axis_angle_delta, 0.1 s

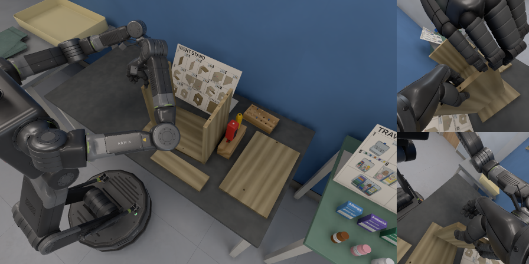R 427 -102 374, 0 0 -100, -18 98 0, 44, tips 15 17 124, 21 77 125, 4 76 125, -12 77 122, -28 80 109. L 539 -81 316, -4 -1 -100, -1 100 -1, 10, tips 15 -32 125, 21 -58 126, 4 -56 125, -12 -53 121, -27 -51 108. Base. Camera 41 -751 1050, 43 36 -83, 65 -76 0

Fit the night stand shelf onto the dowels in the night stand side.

right position: 0.0 0.0 0.0; gripper: 4.5; thumb: 0.0 0.0 0.0; index: 0.0 0.0 0.0; middle: 0.0 0.1 0.0; ring: 0.0 0.0 0.0
left position: 0.0 0.1 -0.6; rotation: 0.51 0.78 0.37 0.4; thumb: 0.0 0.1 0.0; index: -0.1 -0.1 0.0; middle: 0.0 -0.1 0.0; ring: 0.0 -0.1 0.0; little: 0.0 -0.1 0.0
base: 0.0 0.0 0.0
